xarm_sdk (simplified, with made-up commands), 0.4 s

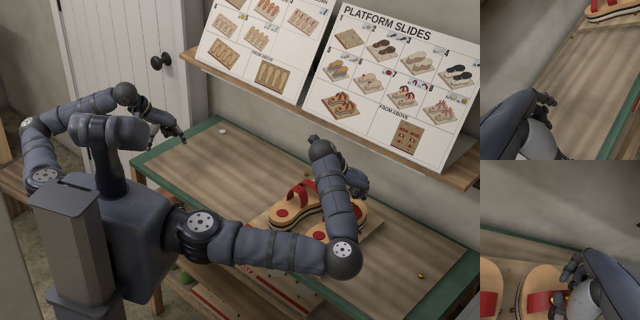R 461 -494 905, 0 0 -100, 63 -77 0, 7, tips 18 31 107, 18 63 108, 6 44 74, -10 40 66, -22 39 60. L 492 111 921, 0 0 -100, -64 77 0, 72, tips 15 12 123, 15 -105 123, 6 -43 74, -10 -41 66, -22 -39 60. Base. Camera -837 -717 1991, 74 32 -59, 39 -92 -1
right.set_servo_cartesian([460.7, -493.7, 904.8, -179.8, 0.2, 39.3])
right.set_gripper_position(66)
right.move_thumb(17.5, 30.9, 106.8)
right.move_index(17.8, 63.2, 107.8)
right.move_middle(5.9, 43.5, 74.0)
right.move_ring(-9.9, 39.9, 65.8)
right.move_little(-21.7, 39.0, 59.5)
left.set_servo_cartesian([491.8, 110.5, 921.1, -180.0, -0.1, -140.1])
left.set_gripper_position(635)
left.move_thumb(15.2, 12.4, 122.9)
left.move_index(14.8, -105.3, 123.4)
left.move_middle(5.7, -43.2, 74.3)
left.move_ring(-10.2, -40.5, 66.1)
left.move_little(-21.7, -38.8, 60.0)
base.move(0.0, 0.0, 0.0)

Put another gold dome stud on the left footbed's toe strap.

right.set_servo_cartesian([472.0, -487.4, 914.6, -182.2, -0.6, 39.3])
right.set_gripper_position(114)
right.move_thumb(17.5, 26.9, 106.8)
right.move_index(17.8, 67.2, 107.8)
right.move_middle(5.8, 43.7, 74.2)
right.move_ring(-9.9, 39.8, 65.8)
right.move_little(-21.5, 38.9, 59.6)
left.set_servo_cartesian([491.5, 110.6, 921.1, -180.0, -0.1, -140.1])
left.move_thumb(15.1, 12.6, 123.3)
left.move_index(14.8, -105.4, 123.4)
left.move_middle(6.2, -43.6, 73.7)
left.move_ring(-10.2, -40.6, 65.8)
left.move_little(-21.2, -38.8, 59.5)
base.move(0.1, 0.0, 0.0)
